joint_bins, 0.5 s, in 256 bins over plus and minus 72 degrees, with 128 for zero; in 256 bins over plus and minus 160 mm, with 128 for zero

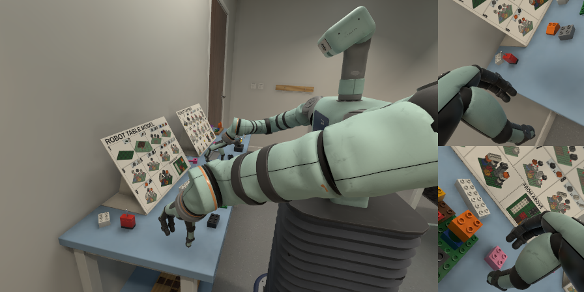R joints 48 50 -47 119 64 -96 88, 486 -145 88, 0 2 -100, 99 14 0, 46, tips 13 10 104, 17 69 105, 3 68 105. L joints 104 102 -122 117 96 -25 15, 444 372 132, 1 -1 -100, -91 42 -1, 46, tips 13 -10 104, 18 -68 105, 4 -69 105. Torso joints 257. Base. Camera 291 714 483, 19 -92 -33, -97 -22 5

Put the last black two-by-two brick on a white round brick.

105 162 144 130 134 170 87 145 128 128 128 128 128 128 128 128 128 128 128 128 128 128 128 128 147 128 128 128 128 128 128 128 128 128 128 128 128 128
